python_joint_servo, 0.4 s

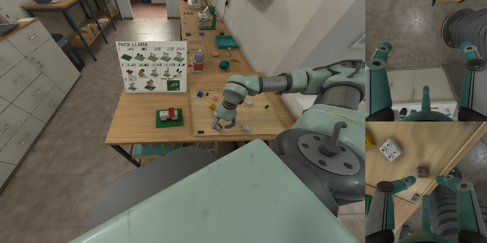R joints 79 80 -99 136 -134 93 53, 301 -357 910, 0 0 -100, -93 37 0, 49, tips 0 -33 147, 28 16 147, -28 16 147. L joints 16 110 1 121 -103 117 -100, 290 448 1167, 0 0 -100, 0 -100 0, 142, tips 0 82 147, 71 -41 147, -71 -41 147. Torso joints 414. Base. Head -27 56. Camera 87 -32 1437, 50 -25 -83, -45 -89 0
right.servo_j([1.374, 1.388, -1.732, 2.371, -2.342, 1.617, 0.918])
right.gripper.move(0.049)
right.move_thumb(0.000, -0.033, 0.147)
right.move_index(0.028, 0.016, 0.147)
right.move_middle(-0.028, 0.016, 0.147)
left.servo_j([0.281, 1.917, 0.020, 2.109, -1.803, 2.035, -1.739])
left.gripper.move(0.142)
left.move_thumb(0.000, 0.082, 0.147)
left.move_index(0.071, -0.041, 0.147)
left.move_middle(-0.071, -0.041, 0.147)
torso.move(0.414)
base.move(0.000, 0.000, 0.000)
head.move(-0.468, 0.978)

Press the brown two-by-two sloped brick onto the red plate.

right.servo_j([1.349, 1.376, -1.742, 2.341, -2.352, 1.583, 0.922])
right.gripper.move(0.050)
right.move_index(0.029, 0.016, 0.147)
